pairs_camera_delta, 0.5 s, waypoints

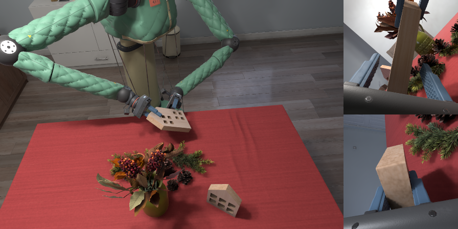R -70 14 1162, 82 57 -7, -44 71 55, 30. L -3 -15 1253, -15 54 -83, -43 72 54, 70. Camera 1049, -5 -68 -73

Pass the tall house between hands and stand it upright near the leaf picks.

R: position x=-40 y=+4 z=-17 rotation rx=-0.8 ry=-1.2 rz=+1.9 grip=-30 | L: position x=+70 y=-24 z=+29 rotation rx=-0.1 ry=-0.4 rz=+0.3 grip=+40
